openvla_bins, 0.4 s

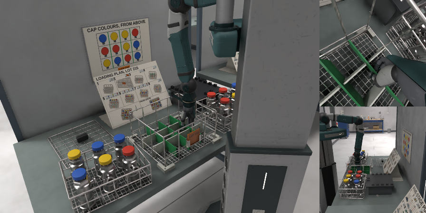R 113 117 1172, -38 92 1, 60 24 76, 0, tips 20 60 115, 23 70 97, 5 71 103. Base. Camera 1443, -6 -88 -46

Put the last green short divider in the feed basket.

128 131 129 128 128 128 0 128 128 128 128 128 128 128 128 128 128 128 128
